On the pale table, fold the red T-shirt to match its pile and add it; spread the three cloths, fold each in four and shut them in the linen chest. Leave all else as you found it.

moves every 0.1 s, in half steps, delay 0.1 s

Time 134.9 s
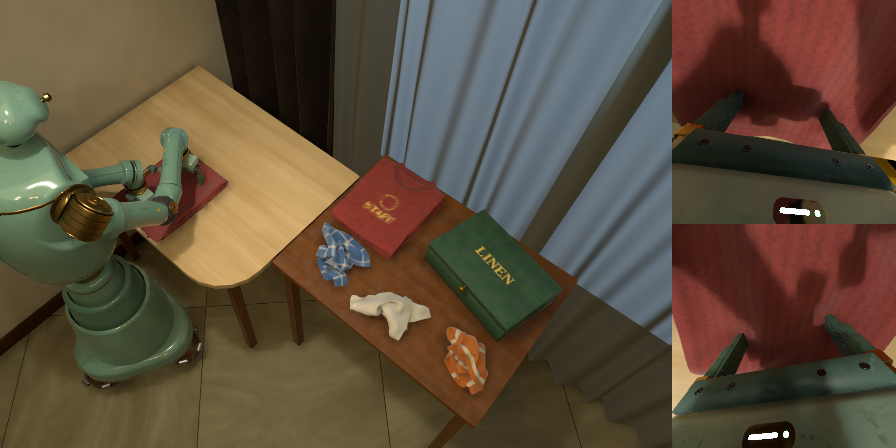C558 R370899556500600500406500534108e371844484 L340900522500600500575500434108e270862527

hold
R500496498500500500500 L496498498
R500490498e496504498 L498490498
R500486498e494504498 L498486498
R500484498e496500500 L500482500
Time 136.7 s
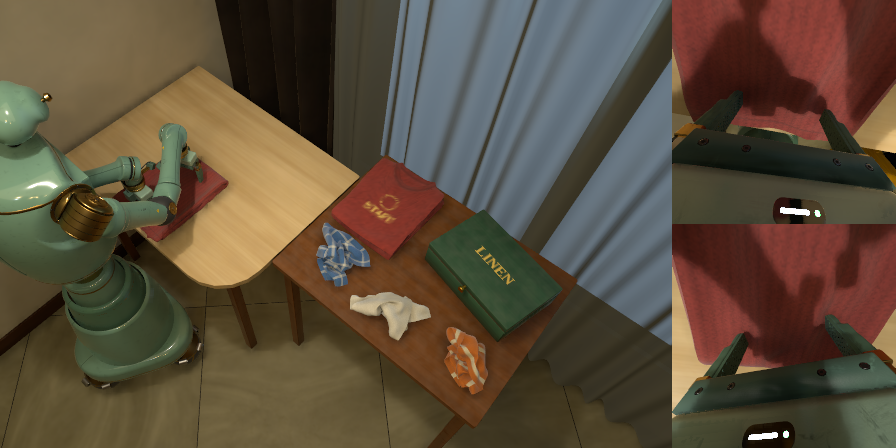C558 R370894556500600500406500533108e371845484 L340895522499600500575500434108e271862523

R498464500e456474502 L500464500e498466500
R498452498e468460501 L498452498e500458494
R500448498e486454501 L498448498e502456490
R500454498e494454498 L500452500e500458492
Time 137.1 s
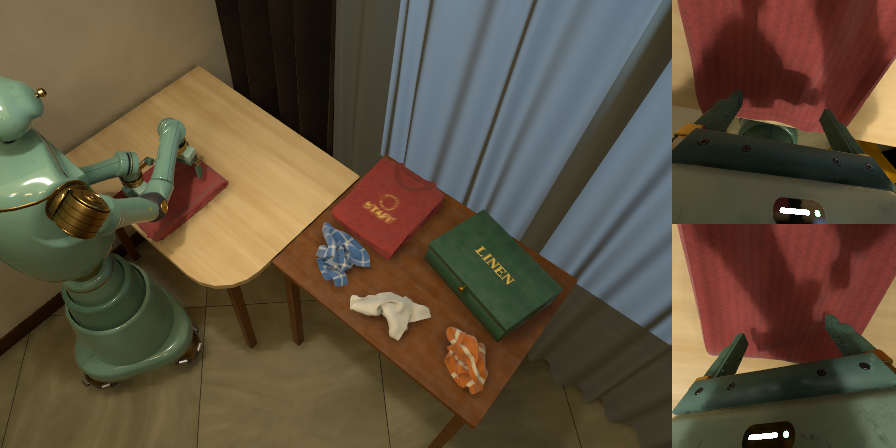C558 R370885557500600500406500533108e364837485 L339886522500600500575500434108e271853521

R500462498e494456498 L500460500e498458500
R500466500e494456498 L500466498e496458506
R498476500e490458498 L500476500e495458514
hold
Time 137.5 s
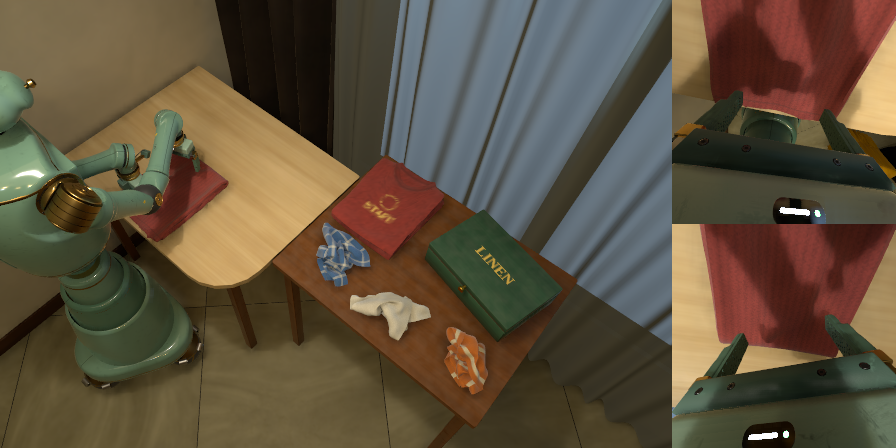C558 R371877556500600500406500533108e362827485 L340878521499600500575500434108e271844522

L498498500
hold
hold
hold
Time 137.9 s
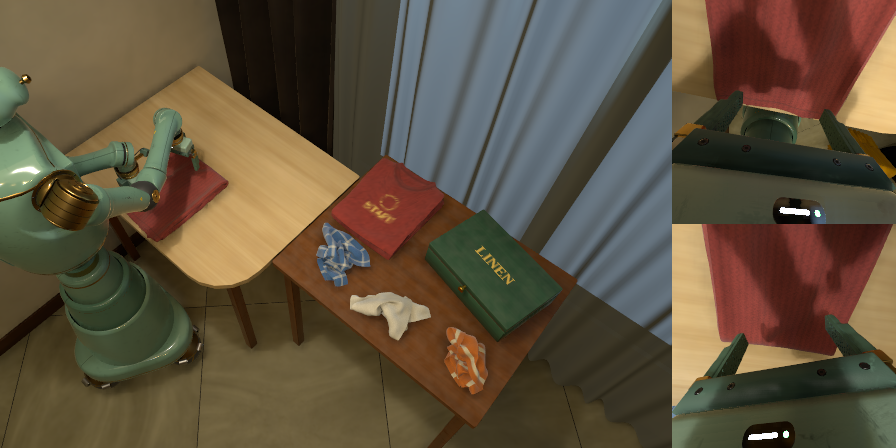C558 R370877556500600499406500534108e362826485 L339877522499600500575500434108e270844523

B499500500
B492500500
B479500500
B466499500
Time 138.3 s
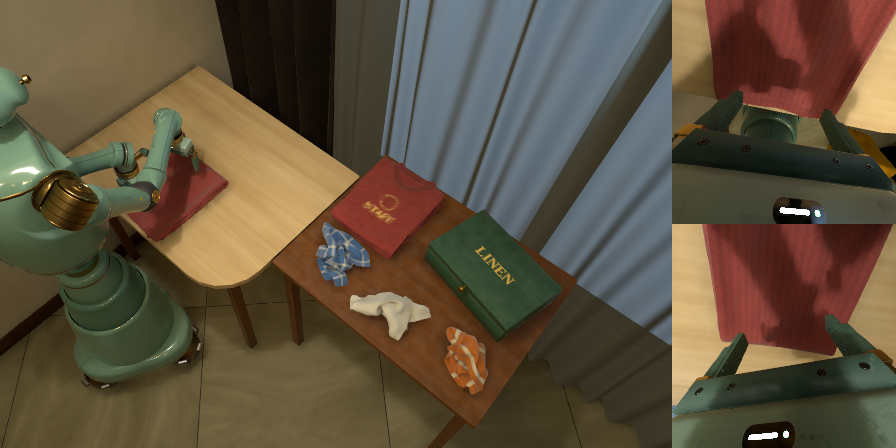C558 R369877555500600499406500534108e359826482 L338877520499600499575500434108e268844520

R494494492 B456499500
B447499500
L500500500 B441499500
B438500500
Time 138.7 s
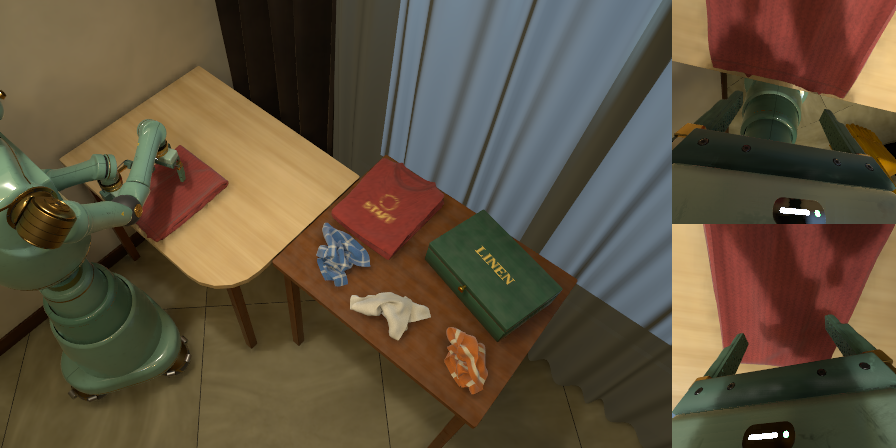C558 R358877541500600499406500534108e349826470 L327877507499600499575500434108e258843508

B437500500
B439499500
B446499500
B453499500
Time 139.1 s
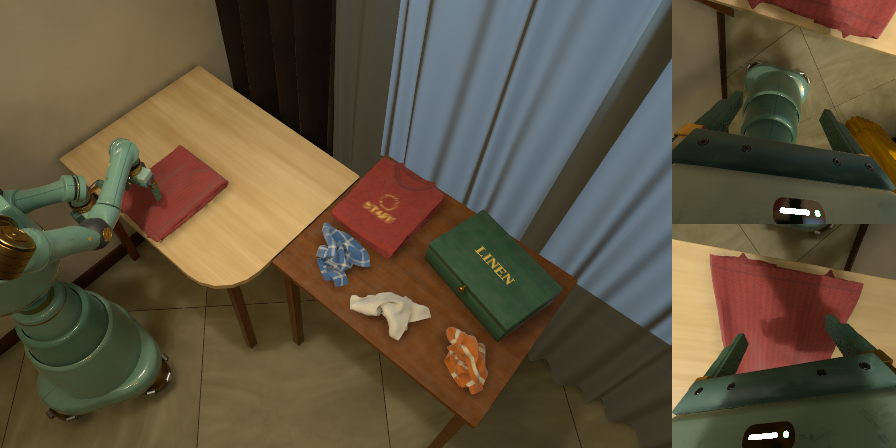C558 R340876521500600500406500533108e332826450 L309877487500600500575500434108e240843488

B465500500
B477500500
B490500500
hold
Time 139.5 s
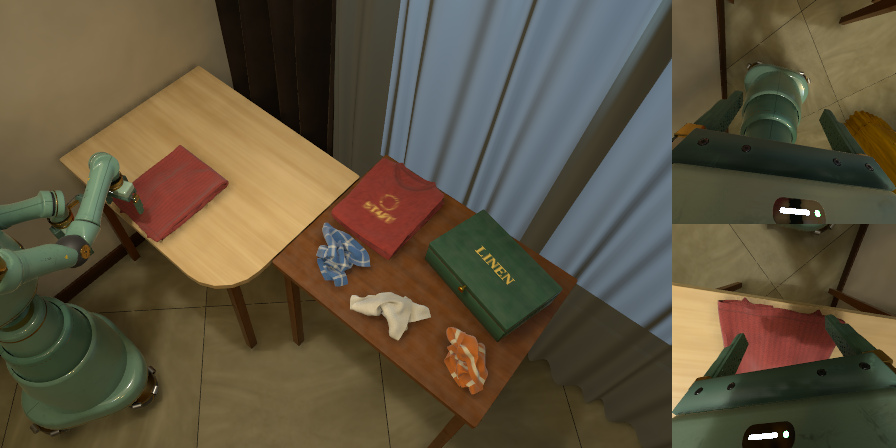C558 R329876509500600500406500534108e321826437 L298877474500600500575500434108e230843476

hold
hold
R498498498
hold
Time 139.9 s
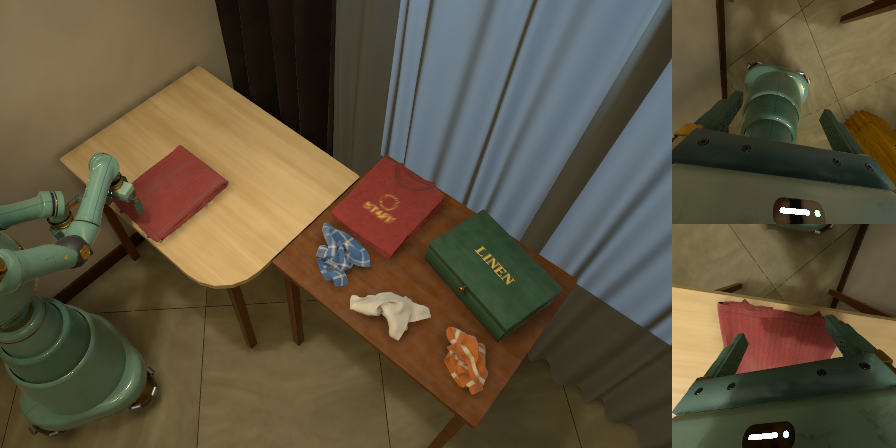C558 R329877509500600499406500534108e321826437 L299877475499600500575500434108e230843476

hold
R506500494502506500500 L494500504502504500500
R509498484504514500500 L488498509504510500500
R517498473506522502500 L483498515506518500500
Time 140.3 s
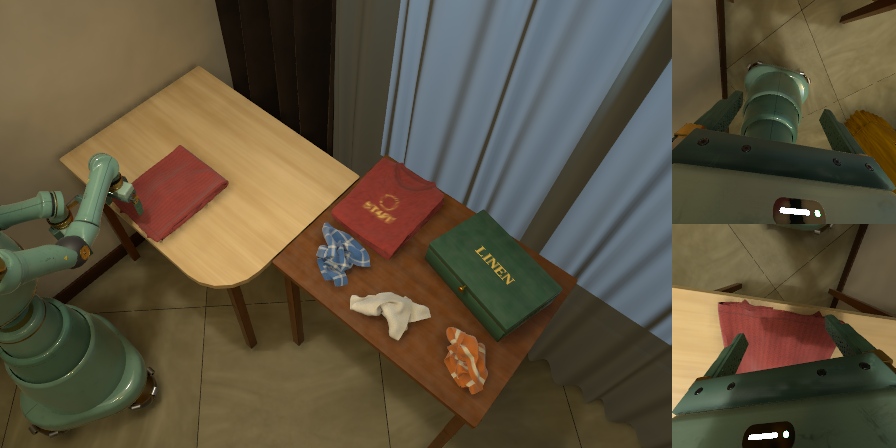C558 R330877508500600501407500536108e321828435 L298877475499600501574501432108e229844477

R523500469506528502500 L477498521506524502500
R523500469506532502500 L477498523508526502500
R521500469508534502500 L477498523508526500500
R521498471508534502500 L479498521508528500500
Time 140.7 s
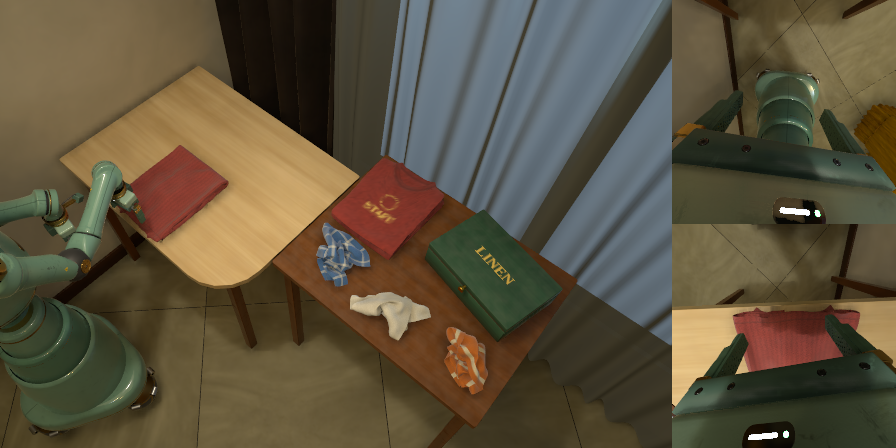C558 R334876503499600505415497553108e322832429 L294877479499600505563504422108e225844480

R519498473508532502496 L481498521508528502496
R517500477508532502500 L485498523508526502500
R517500479508532502500e489516472 L485498523508526500500
R515500479508532502500e489514474 L487498521508526500500
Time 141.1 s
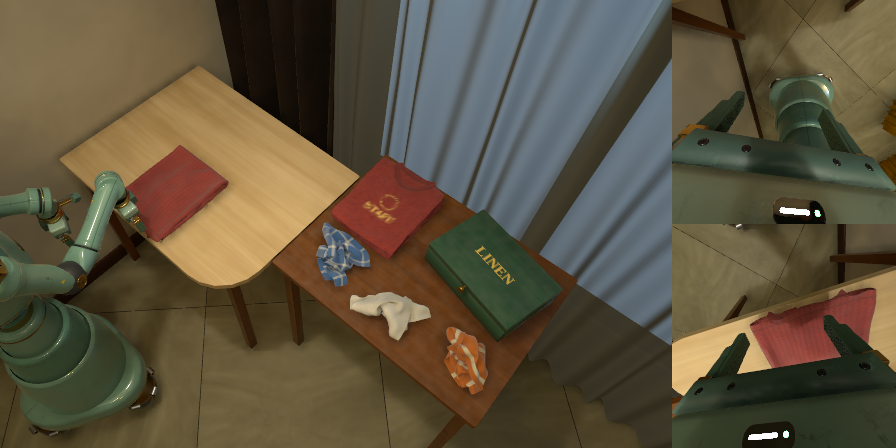C558 R338876497500599512431491572104e319837422 L290876484501599511545510411104e221843487

R513500479508532502500 L489500519508526502500
R513498481508532502500 L491498518508526502500
R511498485506532502496 L491498518508524500497
R509500486506534502500 L491498520508526500500
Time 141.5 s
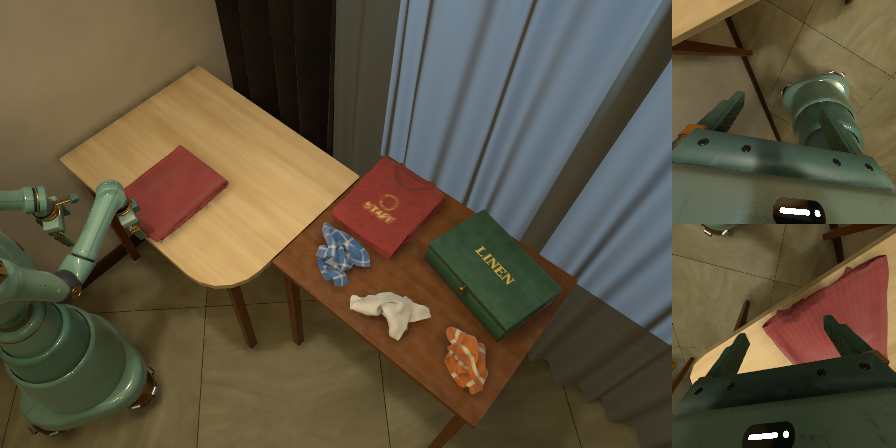C558 R341876493502598519451485586104e315840417 L287876488503599517527515405104e217842494

R509500488508534502500e483508483 L495498520508526500500
R509500488508532502500e487508483 L497500518508526500500
R509500488508532502500e489506482 L497500518508526502497
R508498492508532502500e493506482 L499498518508526502500
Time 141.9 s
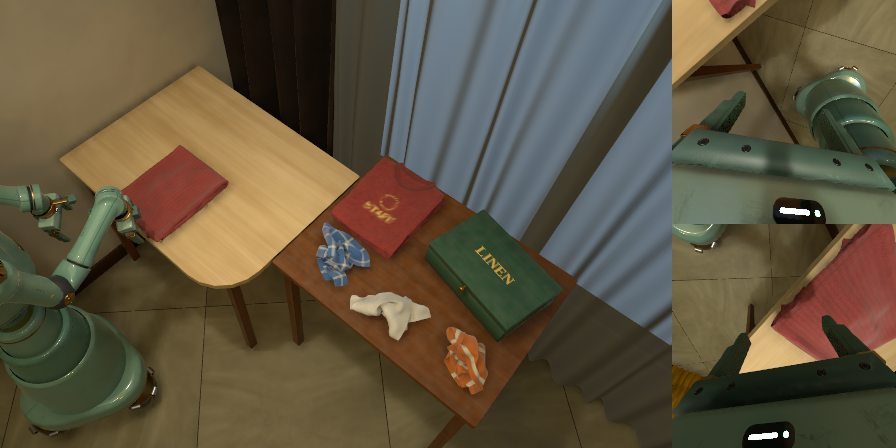C558 R344876490506597524474479594100e311841413 L286876493508597522508521403101e215839501

R508498492508532502496e497506480 L501498518508526500500
R506498494508532502500e495506482 L501498518508526500500
R504500494508532502500 L503498518508526500497
R504498494508532502500e485504489 L503498518508526500500
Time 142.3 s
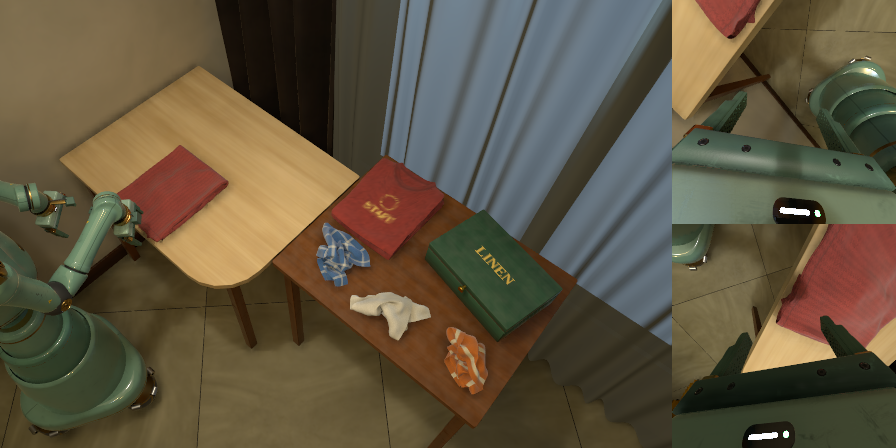C558 R345876488510596528498472596096e309843410 L286876497512596526488527405098e213836507

R504498494508532502500e497504484 L505498518508526500500
R506500496508532502500e501502484 L507500516508526500500
R504500498508532502496e499502488 L509500516508526502500
R502498498508532502500e499502488 L509498516508526502500
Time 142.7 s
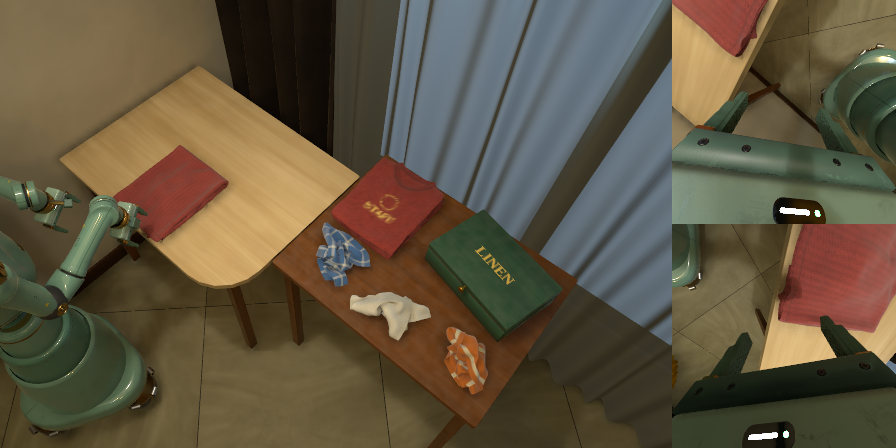C558 R346876487516594531522466592096e308843407 L287876501517594529470533411095e212832513

R504498498508534502500e498504490 L509498518508526500496
R504500498508532502500 L511498516508526500500
R502500498508532502500e488502495 L511498516508526500500
R502498498508532502500e500500492 L511498518508526500500
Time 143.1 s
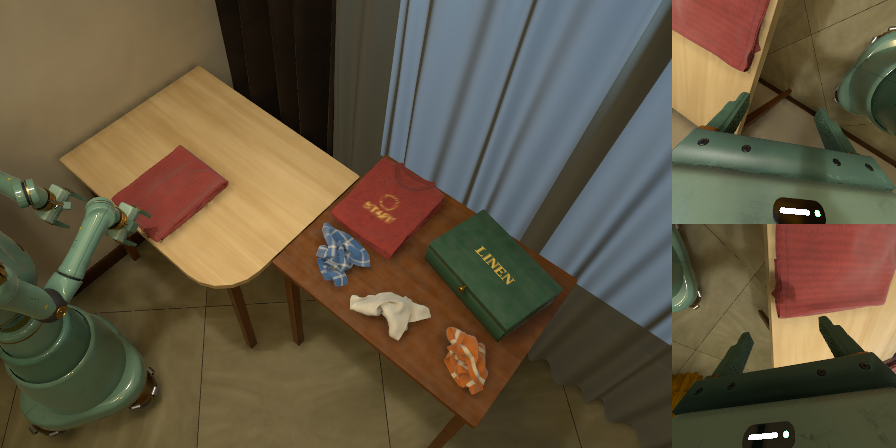C558 R347876487523592532544461581092e306844405 L290876504523592531453538421091e212829518

R502498500510530500495e500502490 L515500517508526498496
R502504504516520493500 L523504523516516491500
R500510510521508483496e480506465 L529508531521506483496
R497518514525502477500e486506457 L540516536525502479500
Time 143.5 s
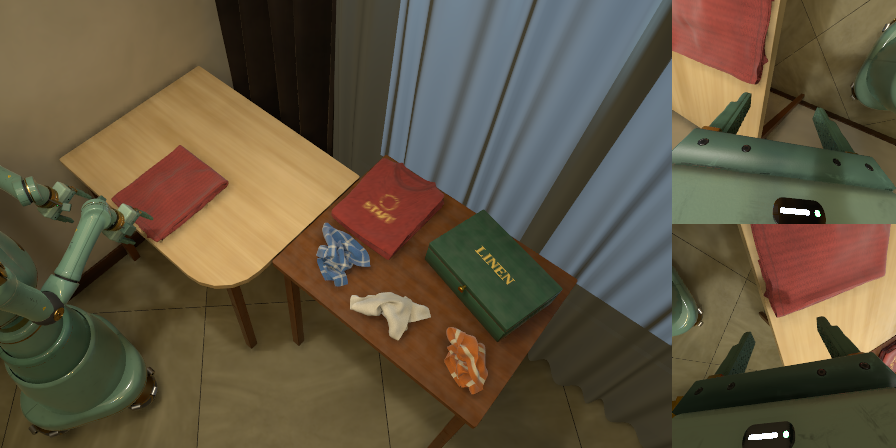C558 R347876488532588536558452565083e303845401 L294876509532588536442548434083e212826521

R493526518525500477496e480504461 L548526544525500477497
R489534523525498477500e477502469 L554532550525500475500
R487534525525498477500e475500475 L556534551525500477500
R489528521521498481500e483500483 L546526540519500481500
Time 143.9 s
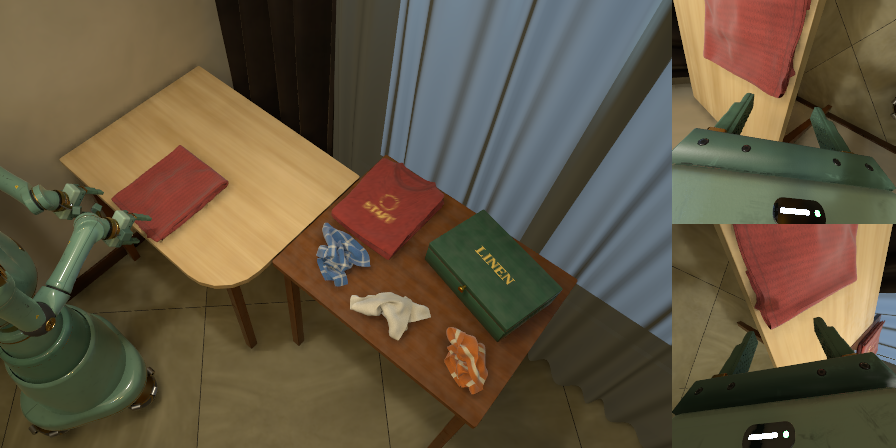C558 R346882492546573550549432555079e299845394 L305882519545573551451568446080e216827520

R491518514515498487500e494500490 L533516526513500485500
R494508506e500500494 L515508511
L504504502502500498497
R500500500502500500500 L500500500500500500497
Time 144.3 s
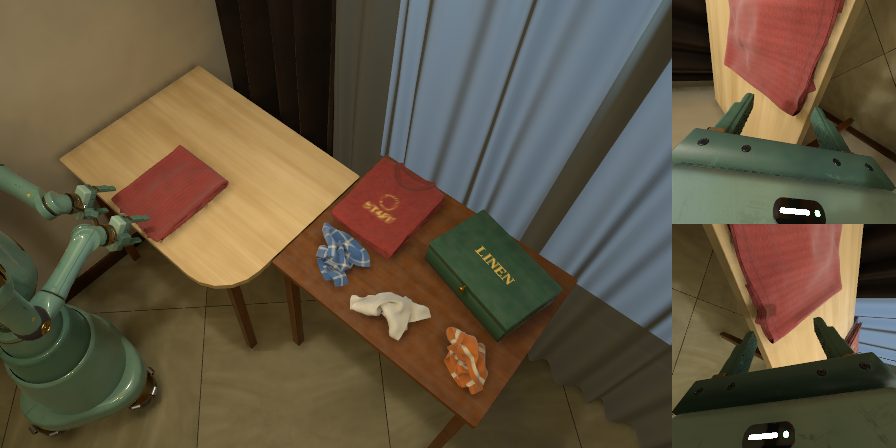C558 R344886495551565557543424548079e298845393 L311886524551565557457576452080e219828519

R500500500
hold
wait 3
R498498498
hold
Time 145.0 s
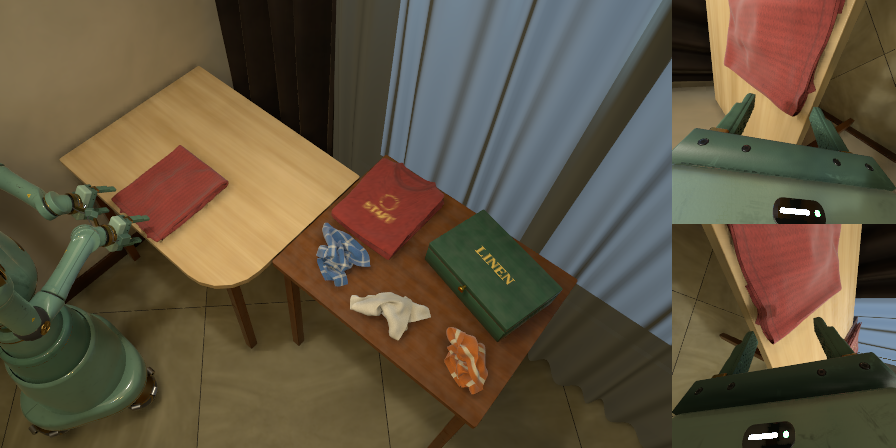C558 R344886495551564557543423548079e298845393 L311886524551565557457576452077e219828519

hold
hold
R500506500 L500504498e491518484
R500520500e502518500 L500518498e474556453
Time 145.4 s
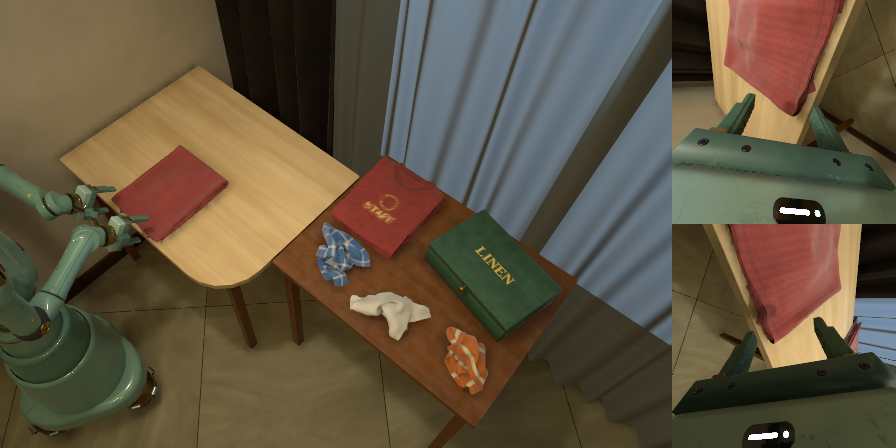C558 R344886494551564558543423548079e298845393 L311886525551565557457576452077e219828519

R500534498e502534500 L500534498e465586430
R500538498e500542500 L498540500e466592423
R500532500e500536502 L500532502e474578425
R500516502e500522502 L500516502e483554427
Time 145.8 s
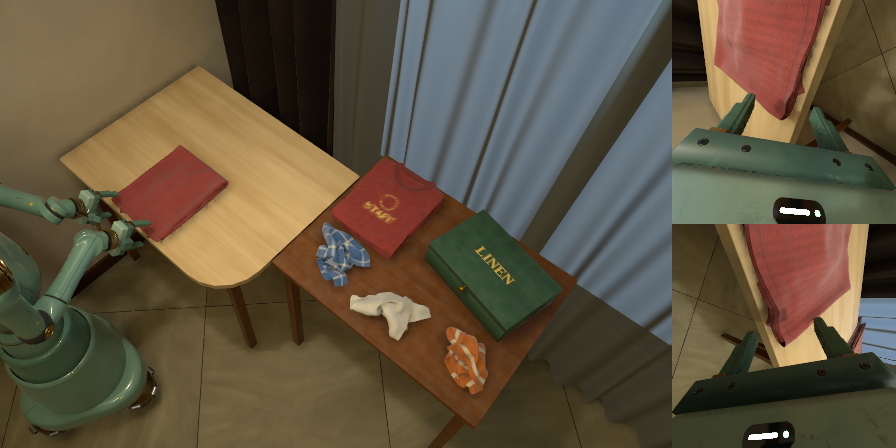C558 R344894494551564557543423548079e298853393 L311894524551565556456576451077e212847503

Le489528446
hold
hold
hold
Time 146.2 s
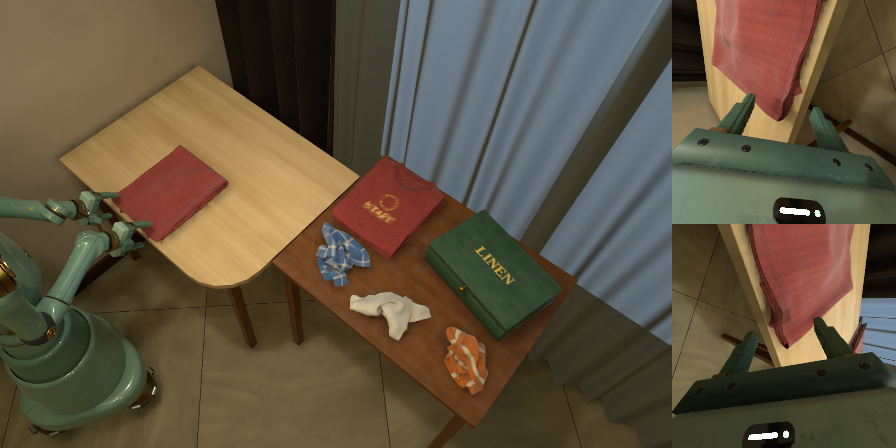C558 R344894494551564558543423548079e298854393 L311894524551565557457576452077e211850496

L500500500500498500503
R502506498 L502504498
R506512498500500500504 L506510496500500500504
R510520500 L512518497
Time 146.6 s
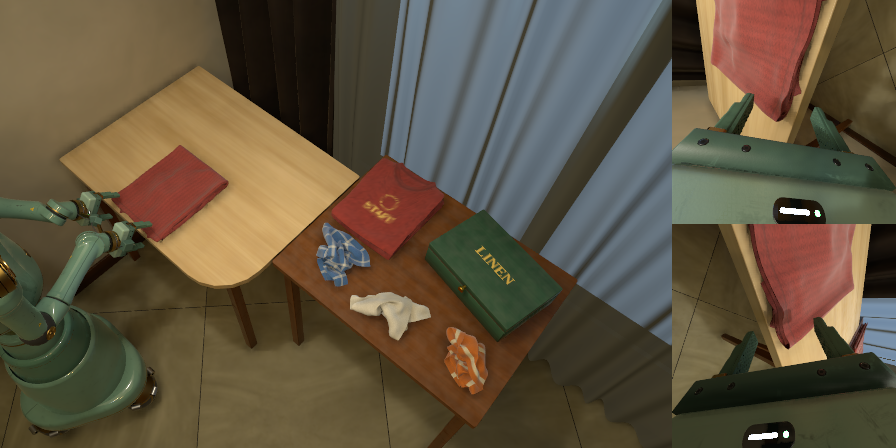C558 R344895494551564558543423548079e298854393 L311895524550565557457576452084e211850496

R512524501500500500505 L514524499502500498500
R512528505 L512526501
R510528508 L510528506
R508526510 L510526510
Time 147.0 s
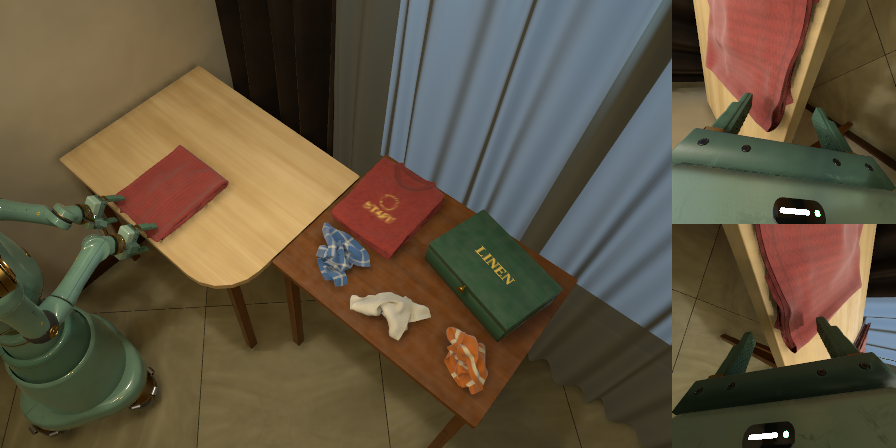C558 R347901495551564557543423548086e300854394 L314900524551564558458577452084e214851495

R511524512 L511524512500500500503
R508520510 L508520510
R506514506 L506514508
hold
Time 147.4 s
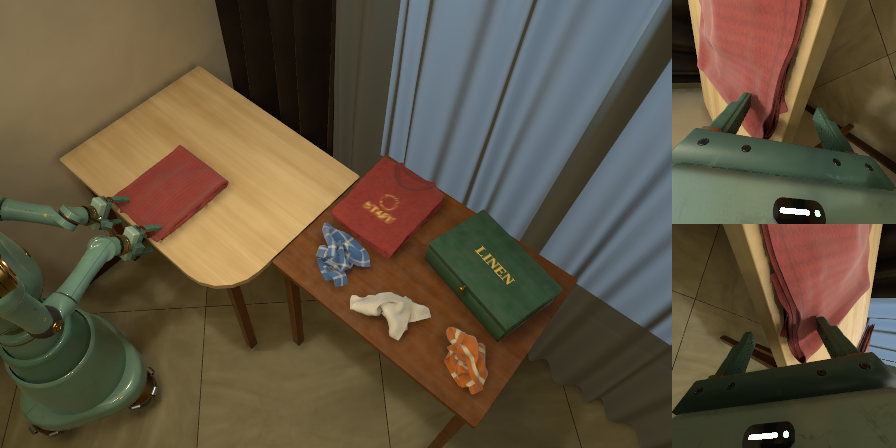C558 R349906498551564557543423548086e301854398 L316906527551564558458577452087e219850496

R500500502
hold
hold
R500502498 L500502500
R500504498 L500504500
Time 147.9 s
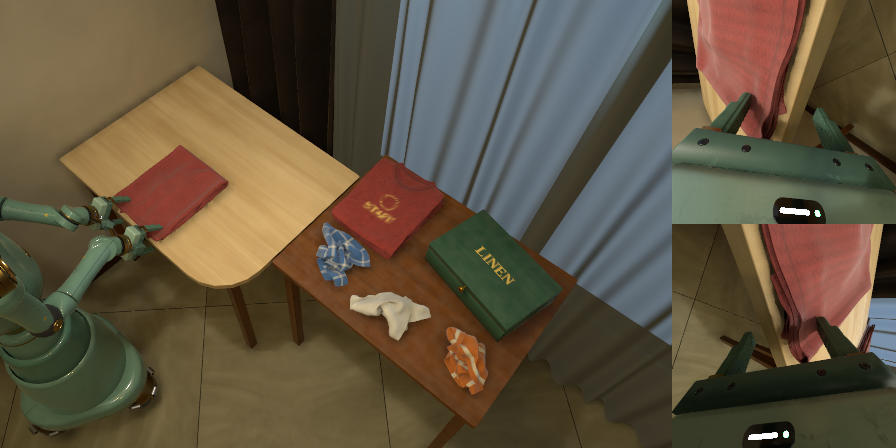C558 R349906498551564557543423548086e301854398 L316906527551564558458577452087e219850496

R500506500 L500506500
R498506500 L500506500
R498506500 L500506498
R500506498 L500504498
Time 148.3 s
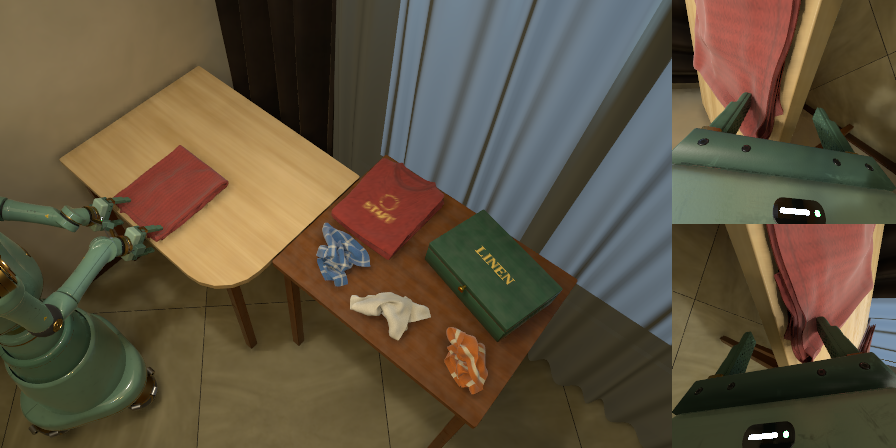C558 R349907498551564558543423548086e301854399 L316907527551564558458577452087e219850496

R500504500
R500504500498500500500
hold
hold
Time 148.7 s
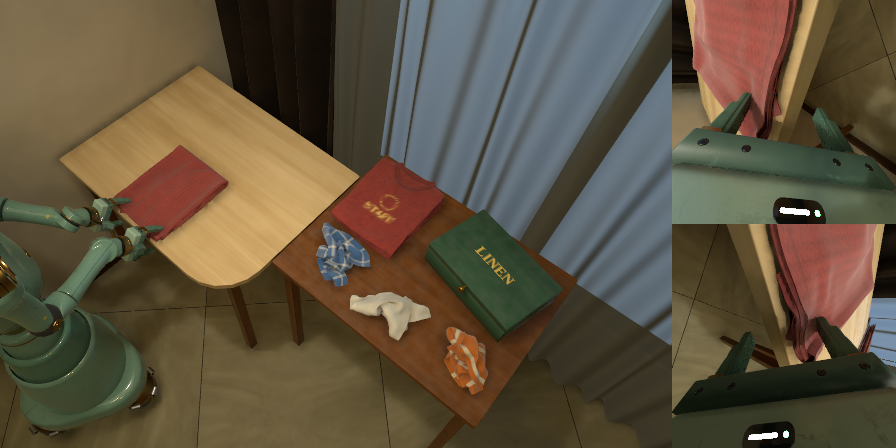C558 R349908498551564557542423548086e301854399 L316908527551564558458577452087e219850495

L500502500
hold
L500502500
L500502500
L500502500
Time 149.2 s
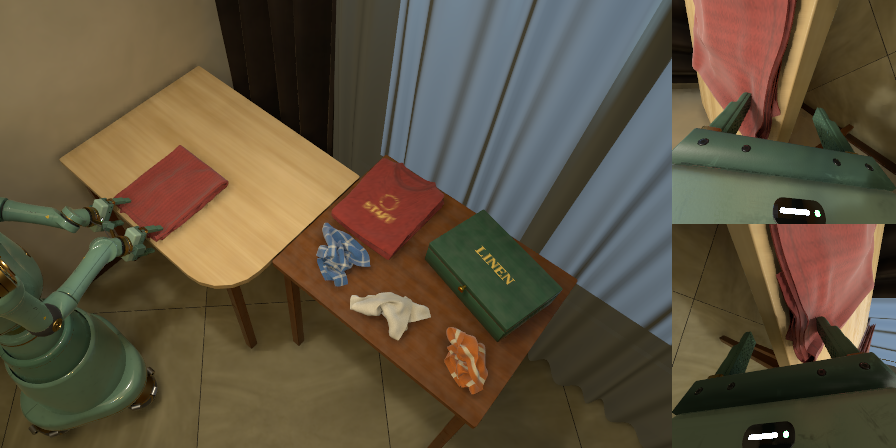C558 R349908498551564557542423548086e301854399 L316908527551564558458577452087e219850495

hold
hold
L500502500
hold
L500502500
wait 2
R496502496 L498502496
R494502492 L494502492
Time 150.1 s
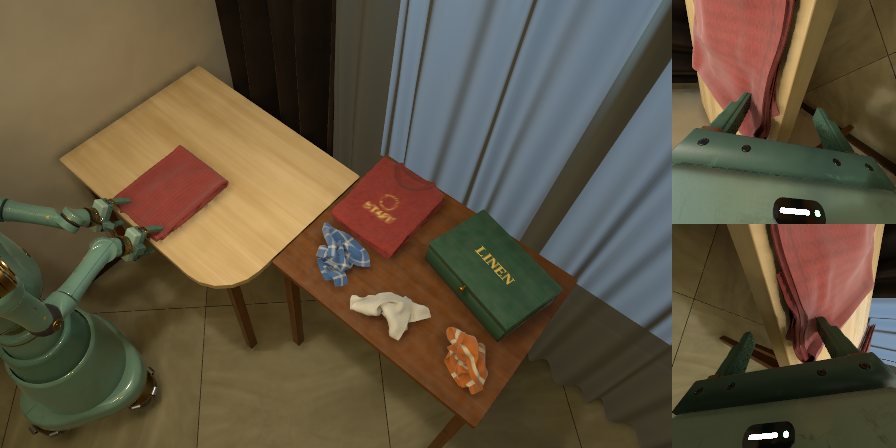C558 R349908498551564557542423548086e301854399 L316908527551563558458577453087e219850495

R489502488 L489502488
R487502485 L487502487
R485502483e499500480 L485502483
R485502481e505500478 L485500483
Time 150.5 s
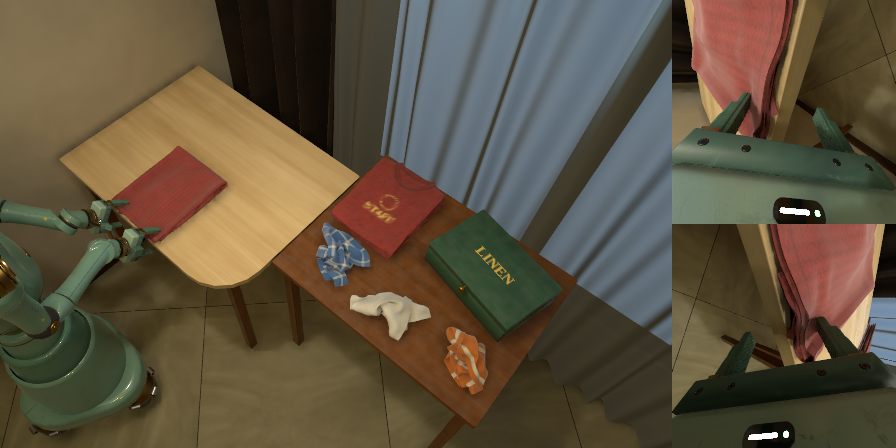C558 R347908495551564557542423548086e299854396 L314908525551563558458577453087e217851494

R485502483e499500480 L485502483
R485502483 L485502483
R485502483 L485500483
R487502483 L485500485
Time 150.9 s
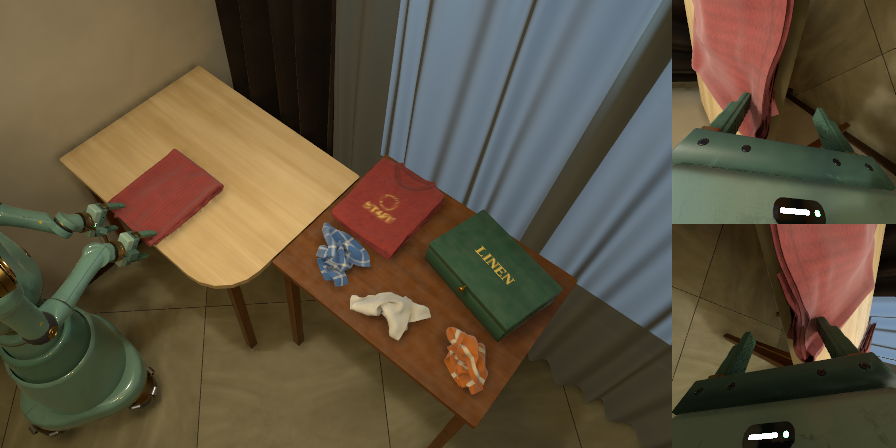C558 R344908492551564557542423548086e298854392 L311908521551563558458577453087e214851492

R489502486 L487502487
R492502490 L492502490
R494502494
hold
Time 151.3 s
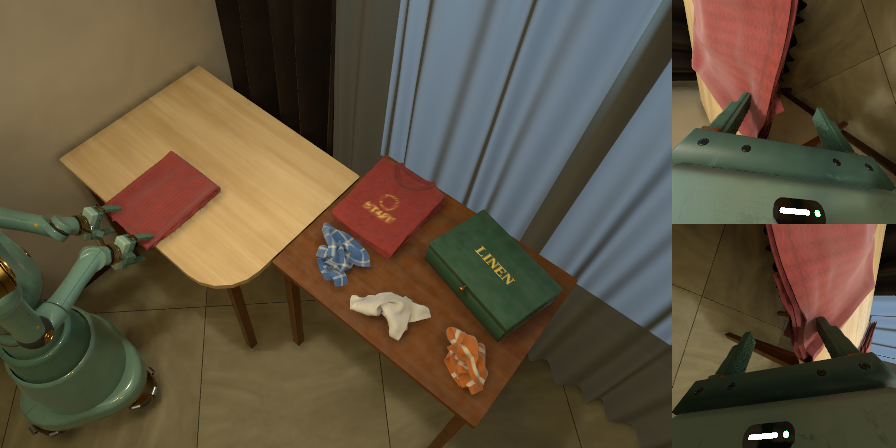C558 R342908490551564557542423548086e297854390 L309908519551563558458577453087e212852491

hold
R500502498
L498500500498500500497
R502500502500500500500 L500498502500500500497
R504496506502500498497 L502494506502500500497
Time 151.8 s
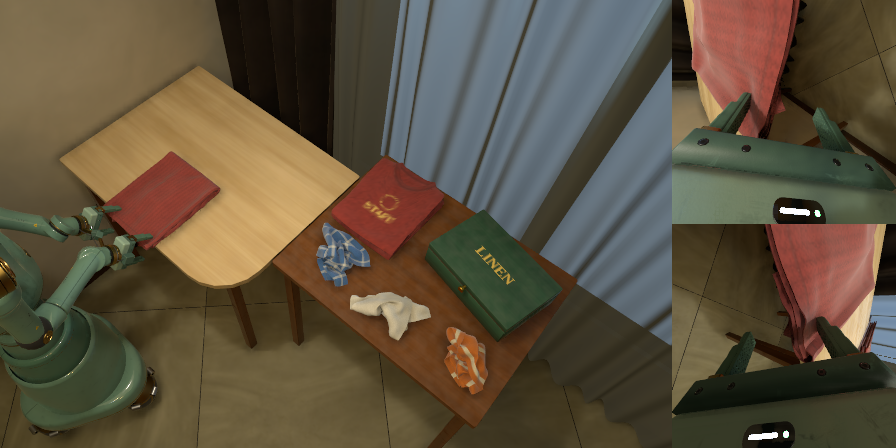C558 R342908489551564557542423548086e297854390 L309908519551563558458577452086e212852491

R511490512504500496500 L509488512502500498500
R515486517506500496490 L515484517504500496490
R519486521506500496500 L519484521506500496500
R521486523506500496487 L521484523506500496487
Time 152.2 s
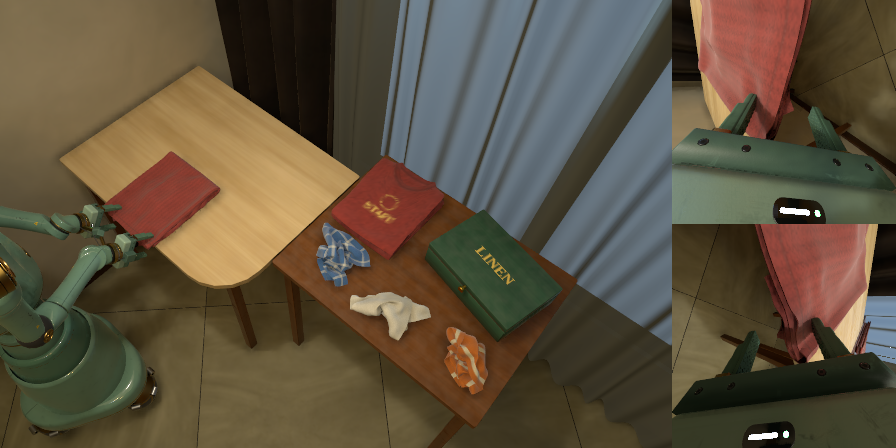C558 R344905492553560560540420545073e297854392 L311906521553561559460579454073e213851492

R515486517504500496500 L517484517504500496500
R504488506502500498486 L504488506502500498486
R498488496 L498488498
R494488492500500500490 L494488494500500500490
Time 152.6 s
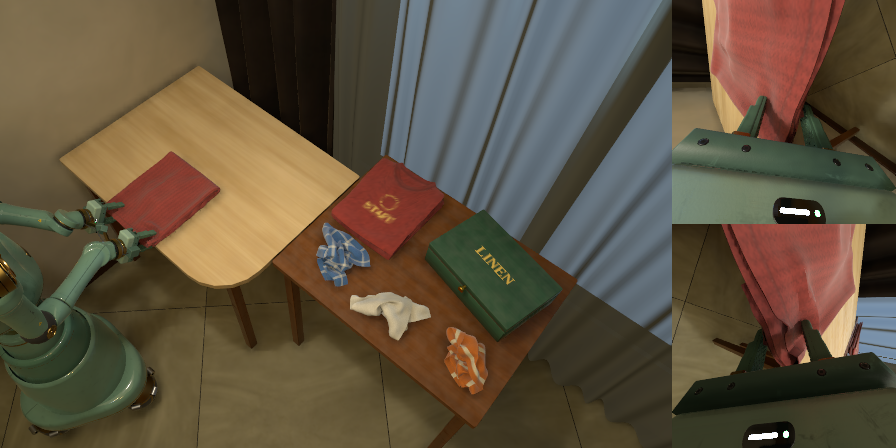C558 R347903495554558561538418543047e298854393 L314903524554558561461581457046e214851493

R494488494500500500490 L494488492500500500490
R494492494500500500490 L494492494500500500490
R494494492500500500490 L494494494500500500485
R496496492500500500490 L494496494500500498490
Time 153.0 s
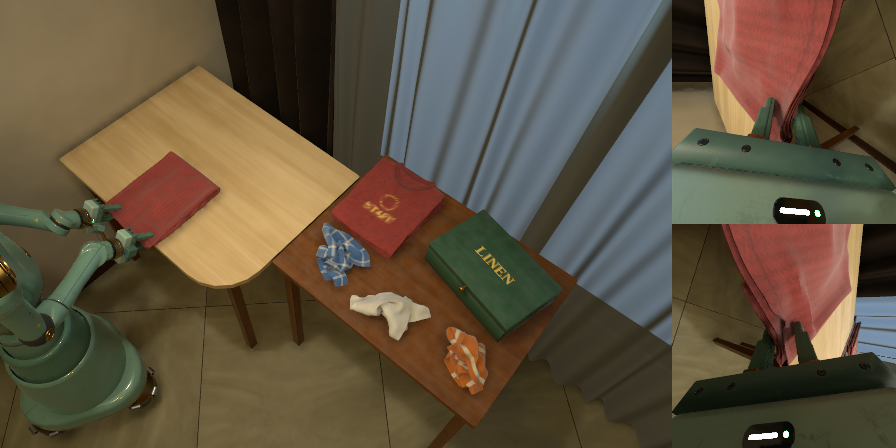C558 R346901494554558561538418543027e297854392 L313901523554558561461581456026e213851493

R496498494500500500490 L496498492500500498490
R494502494500500500492 L496500492500500500492e498500502
R494504494500500500492 L494504492500500500494
R496508492500500500495 L494506494
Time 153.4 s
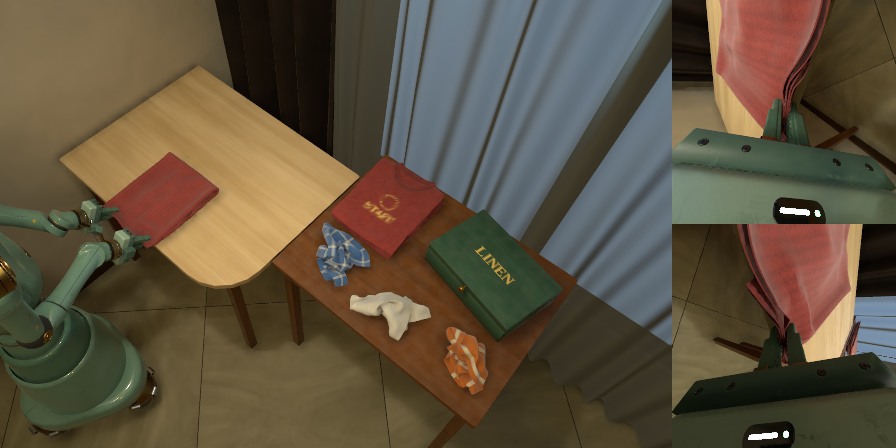C558 R344900492554558561538418543010e296854390 L311900522554558561462582457006e211851493

R496508494500500500495
L498508496
L498508498
hold
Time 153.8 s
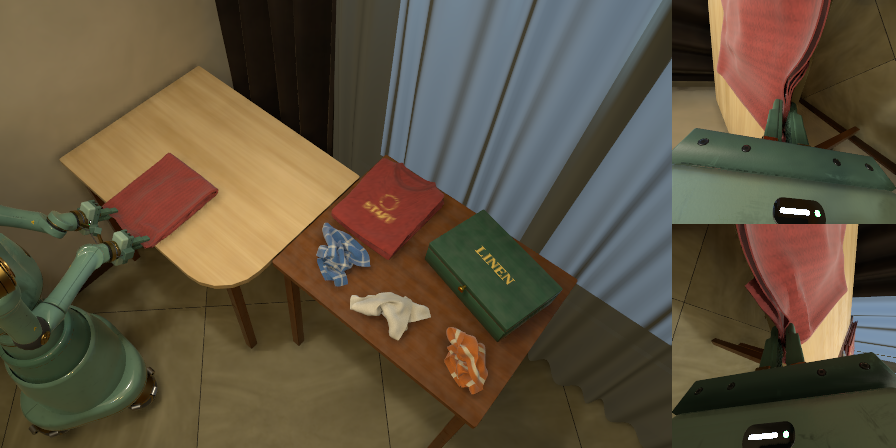C558 R344900492555556562537417542007e295854390 L311900521555557561463582457007e211851492

hold
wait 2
R500502496492500506500 L498500498496500506500
R500494498488500509500 L498490498492500508500
R500482500486500511500 L502476502488500511500
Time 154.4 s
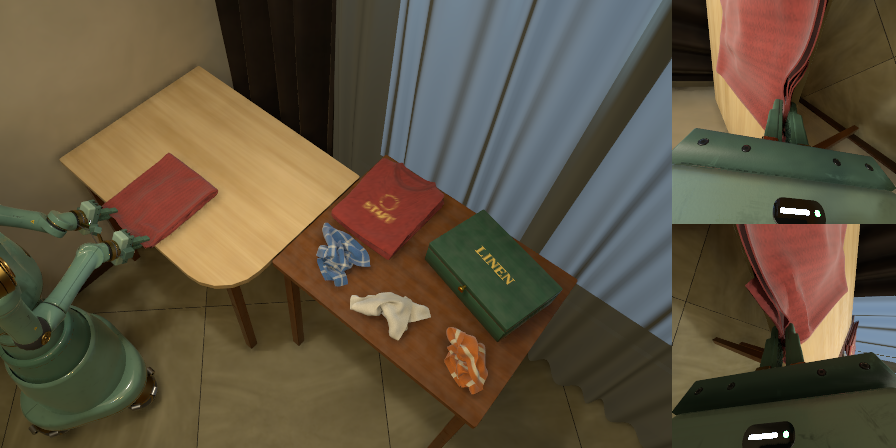C558 R344899492554559560539419544006e296854390 L311899521553560560460580455006e211851493

R502468502485500515500 L504462504489500513500
R504462504483500515500 L504458504487500515500
R504460506483500515500 L506460506485498515500
R506460508483500515500e530500533 L508460508483498515500
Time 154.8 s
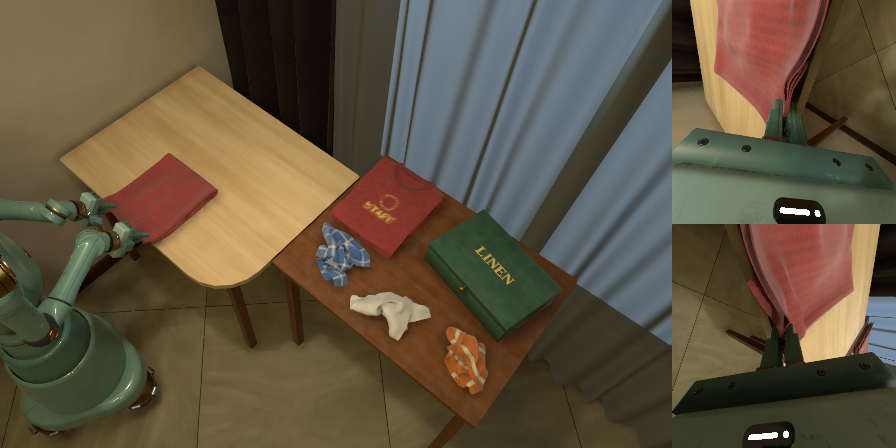C558 R345893492548569554546428552006e300854392 L311892522548569554454572449006e212851493

R508462510483500515500e534498538 L508462510483500515500
R511464514483500515500e534496546 L511462512485500515500
R513462515483500515500e534492552 L513462513485500515500
R513464515483500515500e538488552 L515464515483500515500
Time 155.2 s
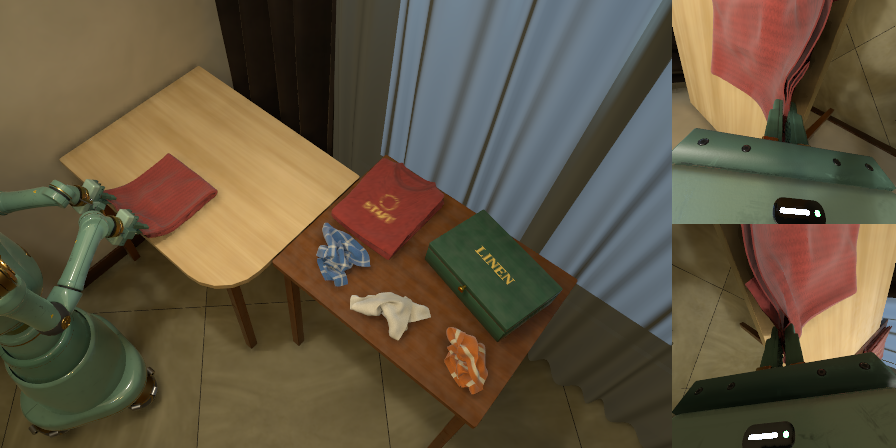C558 R347883495539582543554442562006e308853403 L314883524538581544446559440006e222850494

R515464517483500517500e543484556 L515464517483500515500
R517466519485502517500e545482558 L517466519485500515500
R517466521485500515500 L517466519485498515500
R515472517486500511500 L515474515486498511500
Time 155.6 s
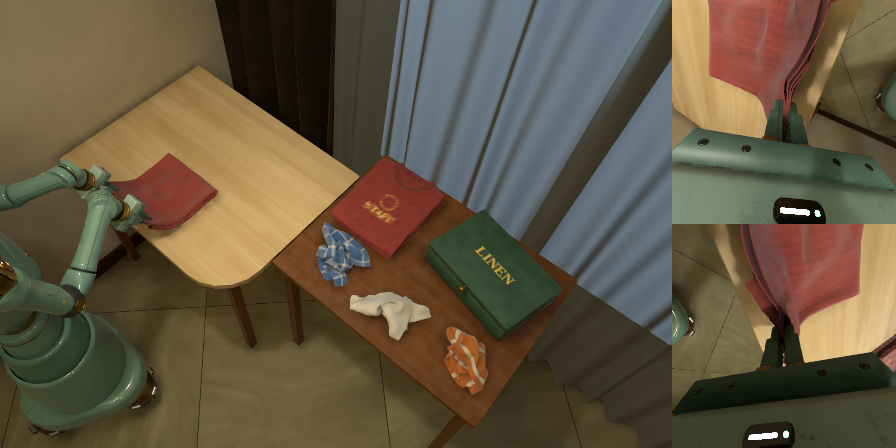C558 R351876499529590533559456568006e318849414 L318875528529590534440544433006e234848495

R511480512490500508500 L511482512492500508500
R504490506 L504490506496500504500
hold
hold
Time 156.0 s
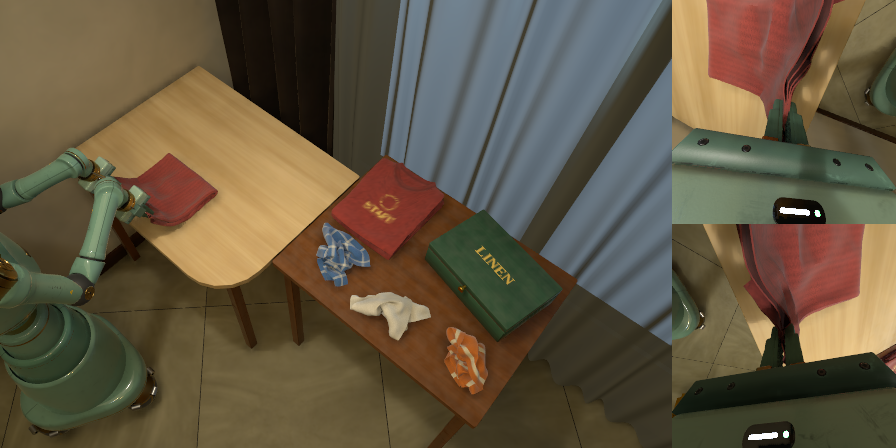C558 R352874501526592529561461569006e321847419 L319873530526592530439539431006e239846495

hold
hold
hold
L498498498
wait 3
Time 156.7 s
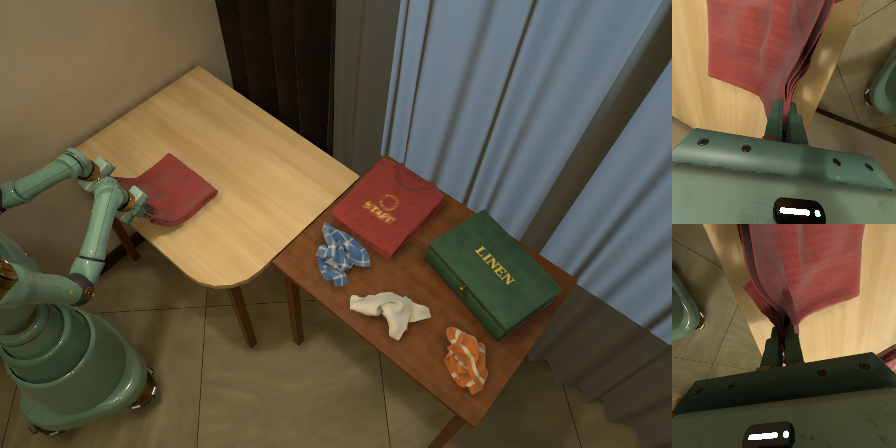C558 R352874501526592529561461569006e321847419 L319873530526592530439540431006e239846495

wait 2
R500494500 L498496500
R500486500e502486500 L498488500e498486502
R500476500e500474500 L500478498e500474500
R498468498e498466500 L500468498e500466498
R498462498e498460500 L500460498e502460496
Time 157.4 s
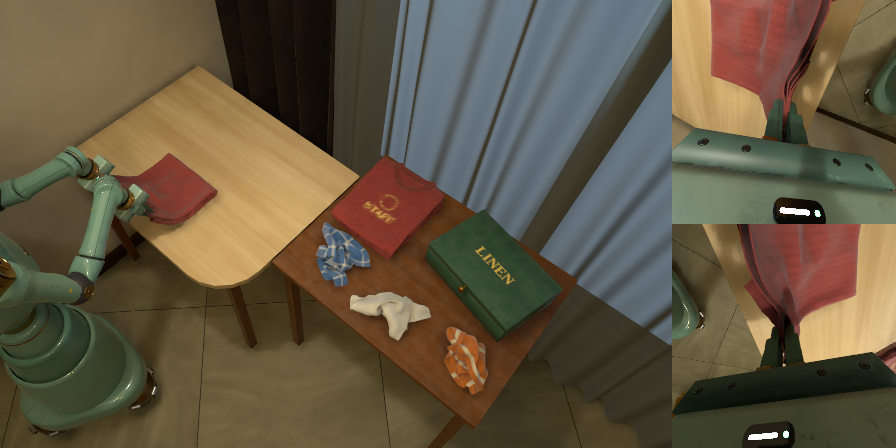C558 R352871501526592529561461569006e322844419 L319870530526592530439540431006e239844495

R498454498e498456500 L498454500e502456494
R500446500e500452502 L498446500e504454494
R500448500e500454502 L498450498e504456494
R500454500e500456500 L500454500e502456496
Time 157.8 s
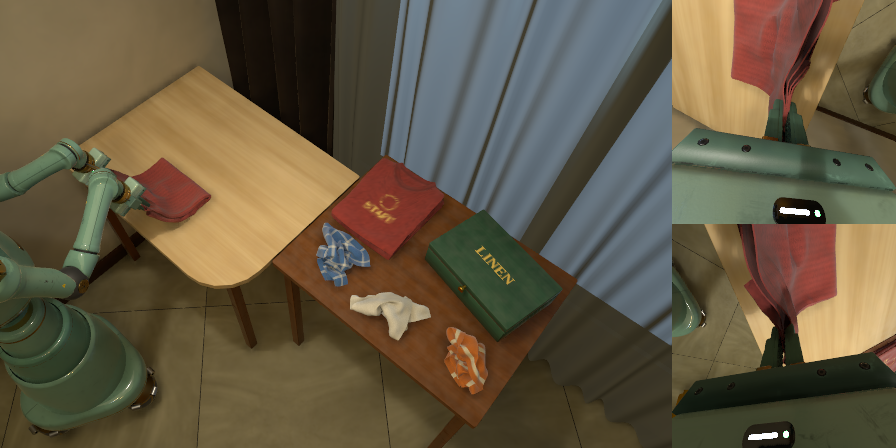C558 R352861501526592529561461569006e321835419 L319860530526592530439540431006e239835494

R500460500e498458498 L500460500e500456498
R500460500e498456498 L500458500e500456498
R498458498e498456500 L500456498e500456496
R498458498e498456498 L500458498e500456496
